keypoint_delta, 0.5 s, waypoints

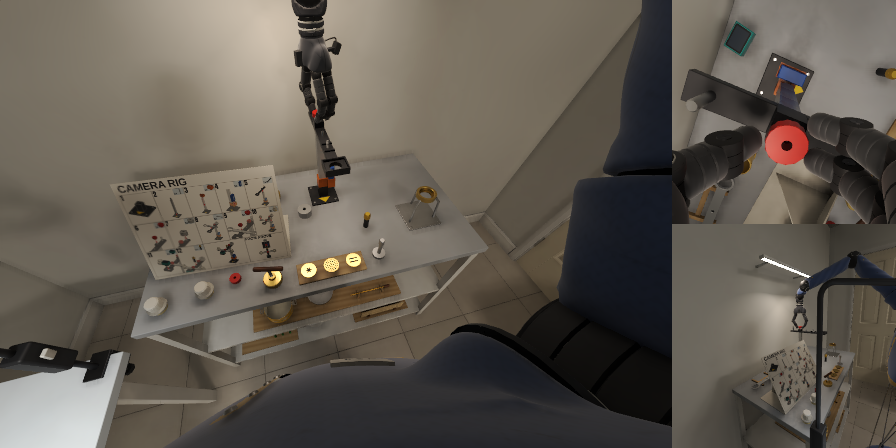R -57 315 679, 1 100 0, 57 0 -82, 34, tips 0 -29 176, 15 27 178, -15 27 178. Base. Camera 659, 0 78 62, 100 0 0

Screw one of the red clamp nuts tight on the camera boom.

R499500498471500457527499544t500500500i500500500m500500500 B500499500
